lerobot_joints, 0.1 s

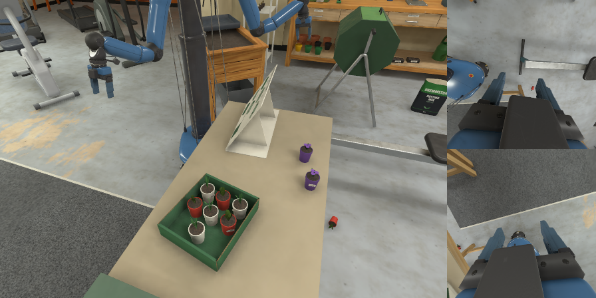R joints 67 17 105 0 -109 -11, 265 -655 1023, 9 -19 -98, -83 -55 3, 78. L joints 72 16 106 0 -111 52, 225 661 1027, 7 20 -98, 83 54 16, 66. Torso joints 781. Base. Camera 1464 -718 1573, -65 38 -65, 52 85 -3
{"right_j1.pos": 67.1, "right_j2.pos": 16.7, "right_j3.pos": 104.6, "right_j4.pos": 0.3, "right_j5.pos": -109.3, "right_j6.pos": -10.5, "right_grip.pos": 83, "left_j1.pos": 71.9, "left_j2.pos": 15.9, "left_j3.pos": 106.5, "left_j4.pos": 0.2, "left_j5.pos": -110.5, "left_j6.pos": 51.8, "left_grip.pos": 70, "t1.pos": 781.2, "forward.pos": 0.0, "left.pos": 0.0, "turn_left.pos": 0.0}

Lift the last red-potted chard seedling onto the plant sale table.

{"right_j1.pos": 67.0, "right_j2.pos": 16.8, "right_j3.pos": 104.4, "right_j4.pos": 0.1, "right_j5.pos": -109.2, "right_j6.pos": -10.4, "right_grip.pos": 83, "left_j1.pos": 71.8, "left_j2.pos": 15.9, "left_j3.pos": 106.5, "left_j4.pos": 0.1, "left_j5.pos": -110.5, "left_j6.pos": 51.9, "left_grip.pos": 70, "t1.pos": 781.2, "forward.pos": 9.6, "left.pos": 54.4, "turn_left.pos": -7.3}
